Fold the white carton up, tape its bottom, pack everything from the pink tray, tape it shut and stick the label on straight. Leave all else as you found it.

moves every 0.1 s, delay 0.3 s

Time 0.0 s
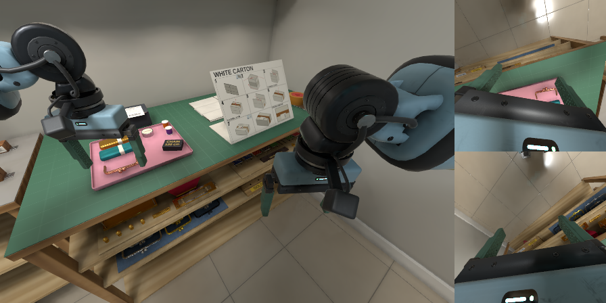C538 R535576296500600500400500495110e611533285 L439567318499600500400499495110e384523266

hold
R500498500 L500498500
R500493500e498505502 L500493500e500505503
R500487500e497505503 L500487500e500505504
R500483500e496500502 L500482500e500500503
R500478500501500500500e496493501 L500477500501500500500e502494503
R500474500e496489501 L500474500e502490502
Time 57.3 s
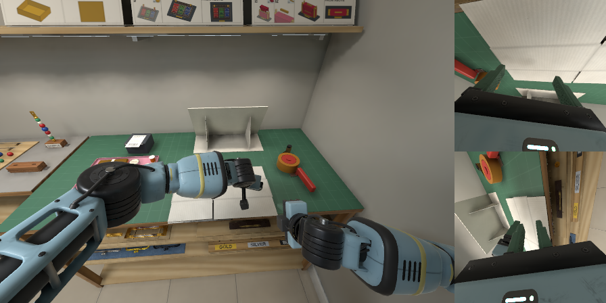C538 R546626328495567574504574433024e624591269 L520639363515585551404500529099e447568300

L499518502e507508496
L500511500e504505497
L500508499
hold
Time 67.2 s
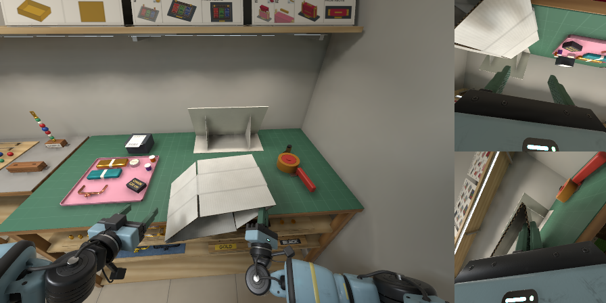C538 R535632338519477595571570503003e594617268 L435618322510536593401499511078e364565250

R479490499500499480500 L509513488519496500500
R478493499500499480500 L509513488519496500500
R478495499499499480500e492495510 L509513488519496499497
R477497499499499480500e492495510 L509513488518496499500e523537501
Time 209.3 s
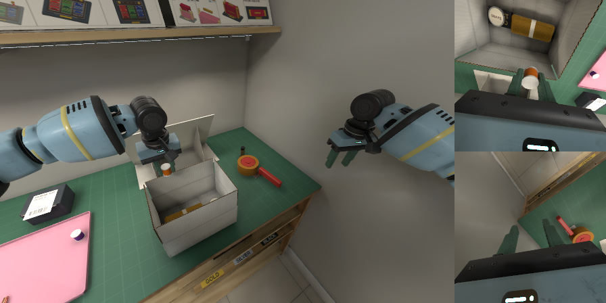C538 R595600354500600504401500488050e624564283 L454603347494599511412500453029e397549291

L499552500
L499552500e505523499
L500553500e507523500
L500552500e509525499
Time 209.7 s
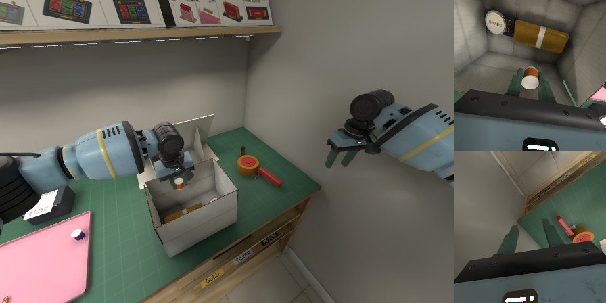C538 R595601354500600504401500488050e625565283 L459623348494599511412500453029e403558293

L500553499e510527498
L500536501e508518499
L500524499
L500512500
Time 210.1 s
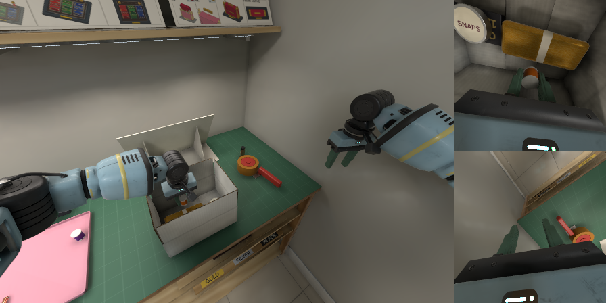C538 R595601354500600503401500488050e624565283 L458647348494599510412500453029e406569293

L500506500
L500503499
hold
hold
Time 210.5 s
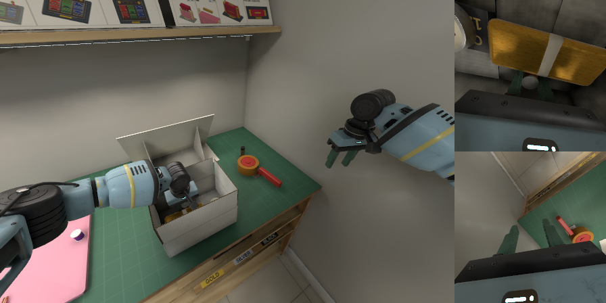C538 R595600354500600504401500488050e625564283 L458656348494599511412500453029e409575292

L500500500500500500514
hold
hold
hold
L500499500
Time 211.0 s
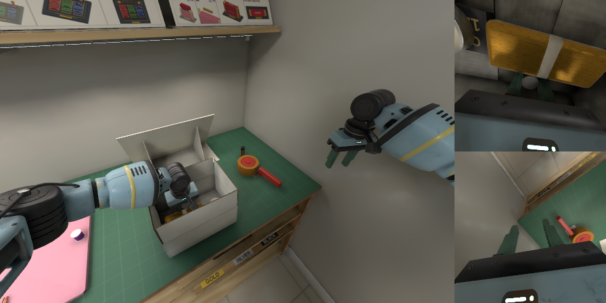C538 R595600354500600504401500488050e625564283 L459657348495599511412500453030e409576292

L500492500
L500483500
L500469500
L500457500
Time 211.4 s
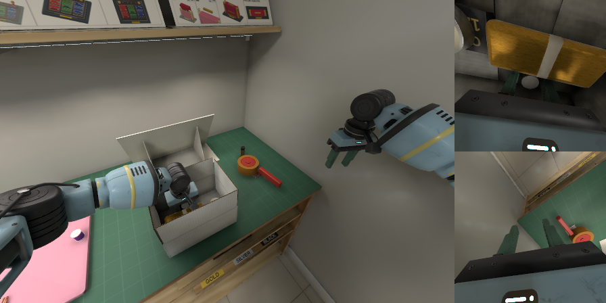C538 R595600354500600504401500488050e625564283 L458656348494599511412500453043e409576292

L500449501e492472502
L500448500e493471502
L499447500e494473502
L500449499e495475502
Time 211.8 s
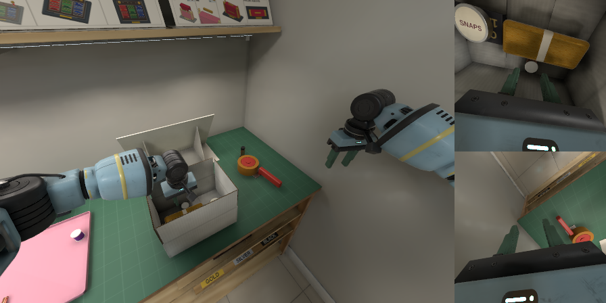C538 R595600354500600504401500488050e625564283 L459641348495599511412501453043e405570293

L500447500e497474501
L497448499499501500500e496475499
L487456496500506500500
L475468492500511500500
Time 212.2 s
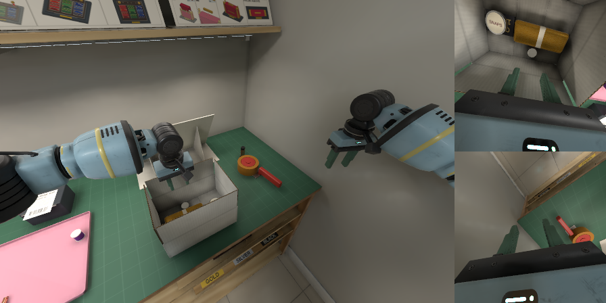C538 R595600354500600503401500488050e625564283 L459617348495599511412500453043e402557293

L465483490500514500500
L460496488500517500503
L458503487500518501500
L457503487500518501500e468500472
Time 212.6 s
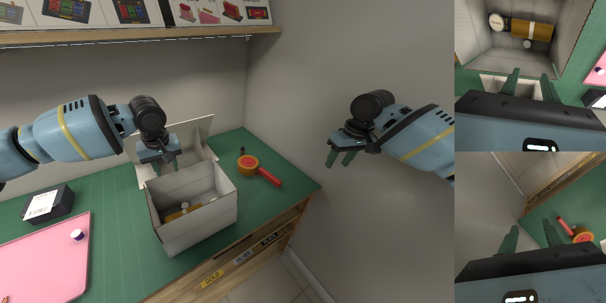C538 R595600354500600504401500488050e624565283 L451600346496599512407501464043e396548290

L458502486500518500500e470499470
L458502486500518500500e472501470
L458505487500519500500e475503470
L458510487500519500500e477505469
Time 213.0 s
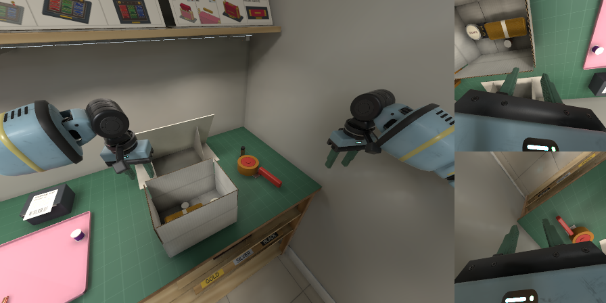C538 R595600354500600504401500488050e625564283 L432601340499599513400500490046e381549279

L458512487500518501500
L458520486500518501500
L458525487500518500500
L459530487500517500500
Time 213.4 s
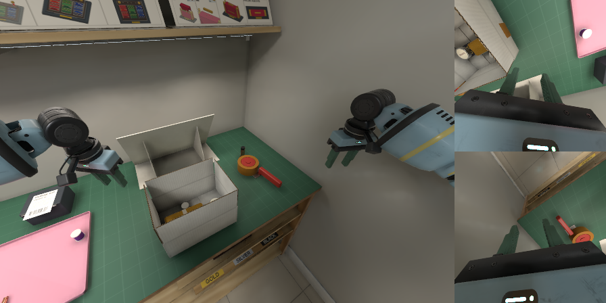C538 R595600354500600504401500488050e625564283 L414603333503599512402500519046e370550265

L460532487500517501500
L460532487501517501500
L460532487501517500500
L461532487500517500500
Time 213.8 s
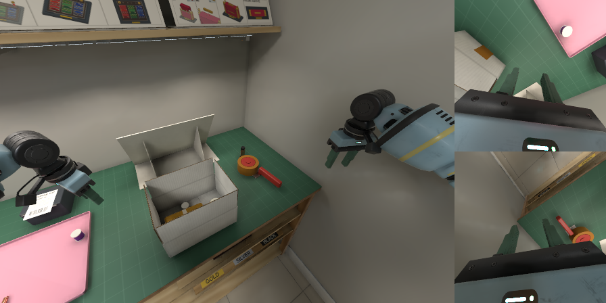C538 R595600354500600504401500488050e625564283 L396615327506599511411500545046e363554252

L462531488500517501500
L465529489500516501500e498502492
L474522491500511500500
L483513495501507500500
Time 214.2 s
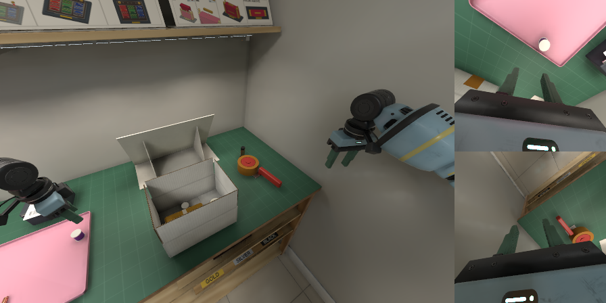C538 R595600354500600504401500488050e625564283 L378630322508599509425500566046e360557244

L492507497
hold
hold
L501507501
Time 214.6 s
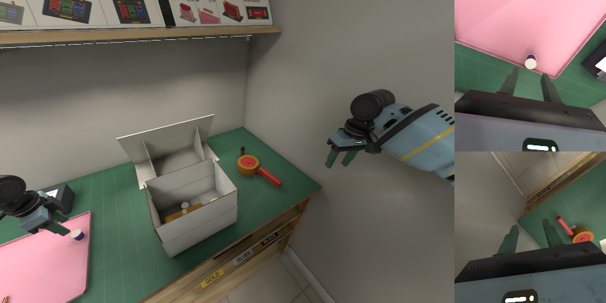C538 R595600354500600504401500488050e625564283 L368638318510599508436500577046e359558241

L501515501
L502526501500499500500
L502532502
L502531501
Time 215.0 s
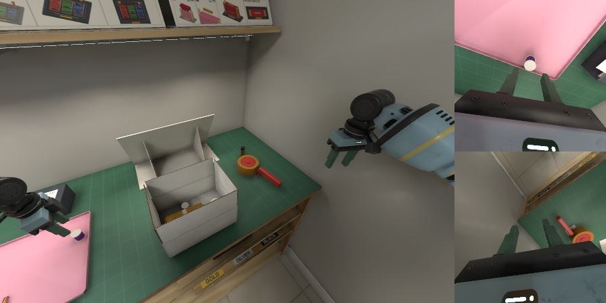C538 R595600354500600504401500488050e624564283 L368640318510599508437500577046e359559242

L500524500
L500516500
L500510500
L500505500
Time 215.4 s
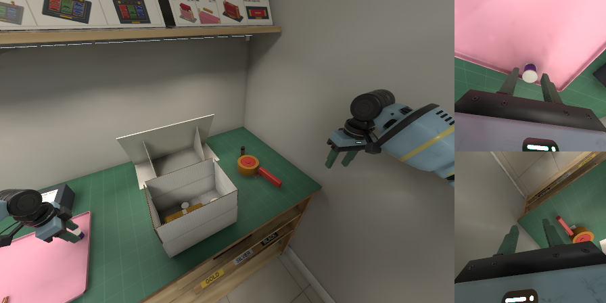C538 R595600354500600504401500488050e625564283 L369653319510599508436500577046e361563245

hold
hold
L500500500500500500460
L500500500500500500460
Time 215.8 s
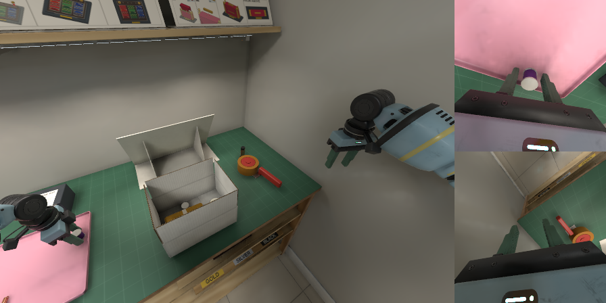C538 R595600354500600504401500488050e625564283 L369657319510599508436500577046e362565247

L500500500500500500460
L500500500500500500471
hold
hold
hold
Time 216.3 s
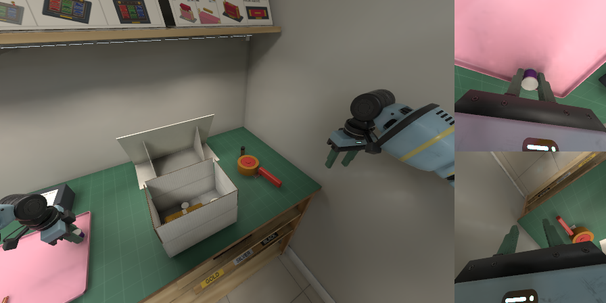C538 R595600354500600504401500488050e625564283 L369657319510599508436500577029e362565247

hold
L500492500
L500482500500499500500
L504468501500497500500
L509459503500495500500e495483493
L518459507499489500500
L526465509499484500500
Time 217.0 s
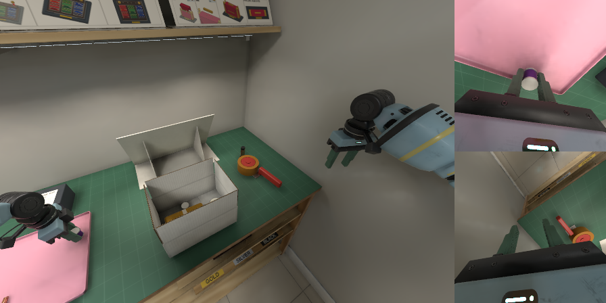C538 R595600354500600503401500488050e625564283 L369654319509599508436500577029e362564245

L530467511500482500500
L530468511500481499500
L530468511499481499500
L530468510499482499500
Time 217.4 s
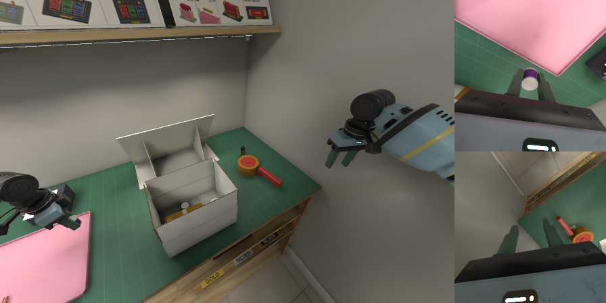C538 R595600354500600504401500488050e625564283 L376636321507599509424500565029e360558244

L531468511500482500500
L530469510500481500500
L530468510500481499500
L531469511499481499500e510488522
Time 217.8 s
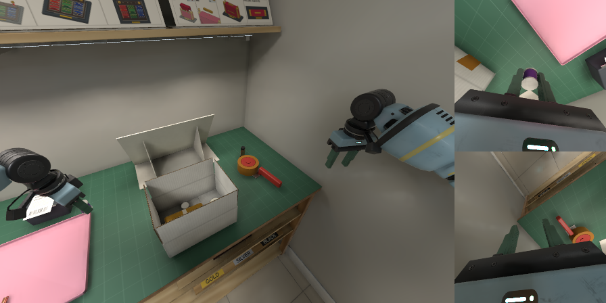C538 R595600354500600504401500488050e625564283 L389621326505599511409500541029e361555248

L536472513499482500500
L542477514499483500500
L547486515500484500500
L549493517500486499500
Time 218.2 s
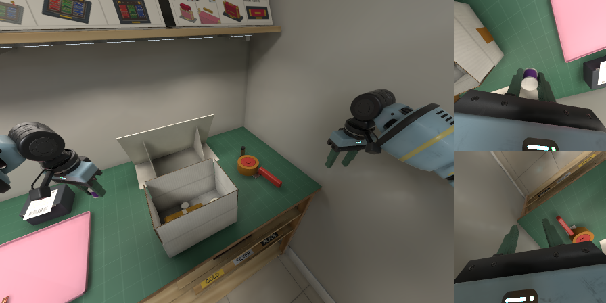C538 R595600354500600504401500488050e625564283 L401609330502599513401500516029e365551257

L551498518500488499500
L551500517500489500500e534496535
L551500517500489500500e537495533
L551500517500488500500e539497531
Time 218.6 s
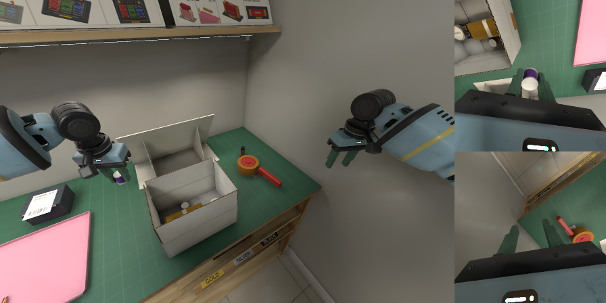C538 R595600354500600504401500488050e625564283 L423600338499599512401500488029e375549272

L551502517500488500500
L551501517500489500500
L550504517500490499500
L545512515501490499500
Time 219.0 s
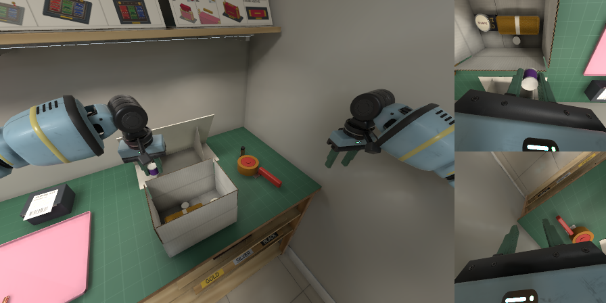C538 R595600354500600504401500488050e624565283 L442600345497599511404500473029e391548287

L529530509501493500500e529512511
L513546504e514520504
L503553502e505526500
L499555501e503528499
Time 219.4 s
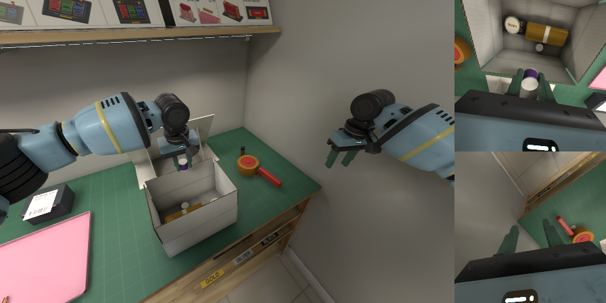C538 R595600354500600504401500488050e624564283 L467603353495599511411500455029e411550297

L499555500e505527498
L500554499
L500553500
L499553499500499500500
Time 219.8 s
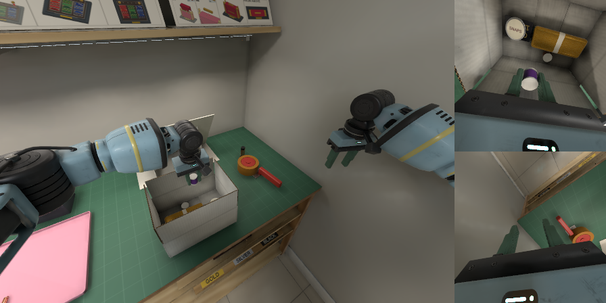C538 R595600354500600504401500488050e625564283 L470625354494599511412500453029e416560298

L500539500
L500524500
L500513500
L500508500
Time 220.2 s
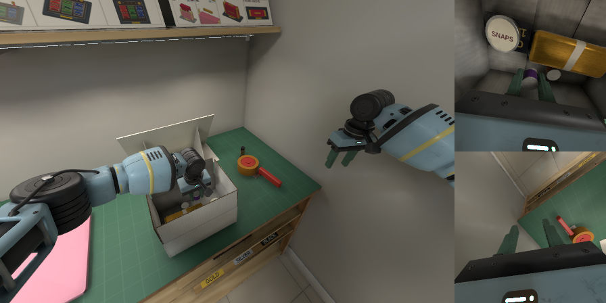C538 R595600354500600504401500488050e624564283 L470646354494599510412500453029e420573297

L500503501
hold
hold
hold
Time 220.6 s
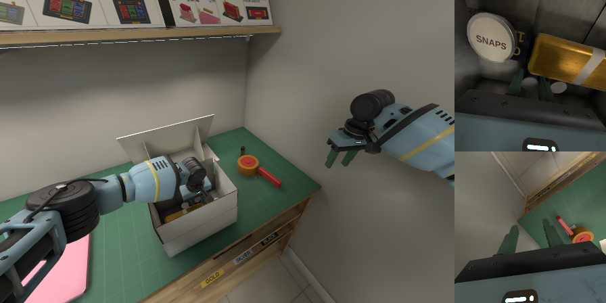C538 R595600354500600504401500488050e625564283 L470656354494599511412500453029e422577296

L500503500500500500514
hold
hold
hold
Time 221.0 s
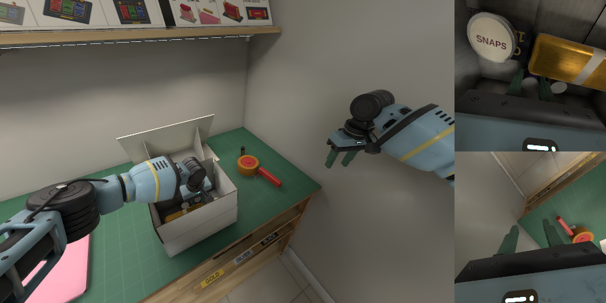C538 R595601354500600504401500488050e624565283 L470656355494599511412500453029e423577296

L499498500
L500492500e497492502
L500483500
L500468500
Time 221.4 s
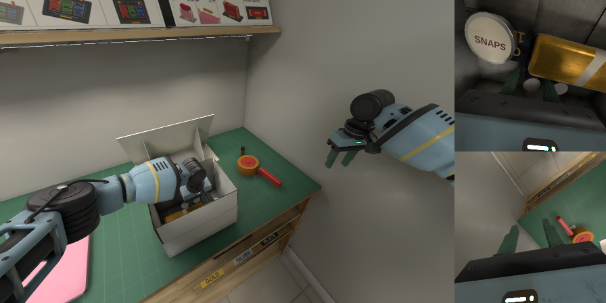C538 R595600354500600504401500488050e625564283 L470657354494599511412500453043e423577296

L500455500
L500449500
L500448499e492471503
L500446500e493470503
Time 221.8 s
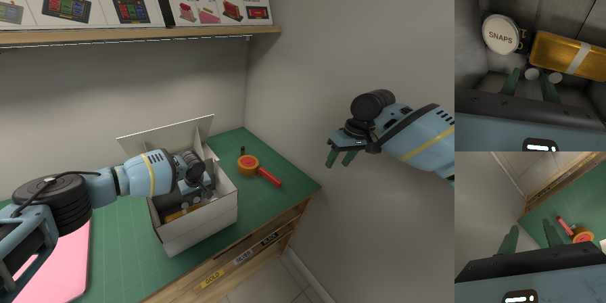C538 R595600354500600504401500488050e625564283 L470649354494599511412500453043e420572297

L500446500e495472502
L500448499499501500500e496474501
L497447499e495473500
L486458490499505500500e482479494
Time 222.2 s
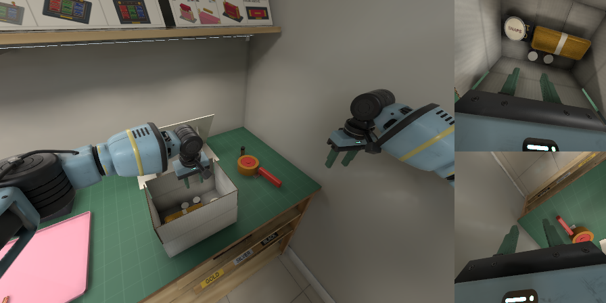C538 R595600354500600504401500488050e625564283 L470622354494599512412500453043e416560298

L473470480499510500500e468485488
L463485474499513501500
L457497470499514501500
L456502469498515500500
